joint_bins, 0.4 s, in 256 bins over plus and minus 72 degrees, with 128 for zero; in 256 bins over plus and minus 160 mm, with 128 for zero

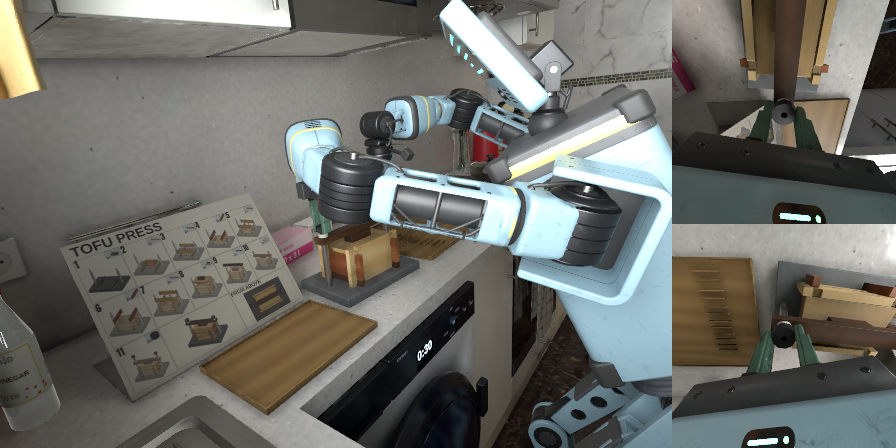R joints 145 20 -105 90 -63 86 63, 503 -73 179, 0 0 -100, -4 100 0, 29. L joints 131 24 -89 75 102 -101 -65, 572 140 180, -1 0 -100, -89 46 1, 29. Torso joints 413. Base. Camera 70 908 459, 49 -82 -29, -87 -48 -11

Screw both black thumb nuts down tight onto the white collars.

136 125 116 128 137 120 213 0 125 128 133 128 124 125 38 0 129 128 128 128
